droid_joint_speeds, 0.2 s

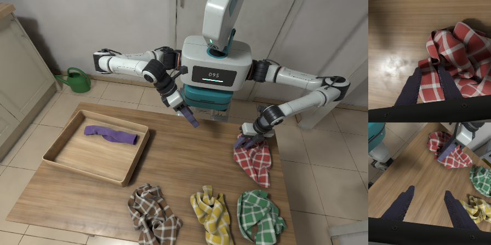R joints 112 50 -82 110 -54 76 -53, 391 -71 190, 2 57 -82, 88 38 29, 70. L joints 119 53 -113 119 -69 74 -110, 387 180 23, -1 -18 -98, -17 97 -17, 39. Torso joints 195. Base. Camera 869 -77 800, -59 -3 -80, -14 99 6

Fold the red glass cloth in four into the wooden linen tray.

[0.00, 0.00, 0.00, 0.00, 0.00, 0.00, 0.00, 0.45, 0.00, 0.00, 0.00, 0.00, 0.00, 0.00, 0.00, 0.75, 0.000, 0.000, 0.000, 0.00]
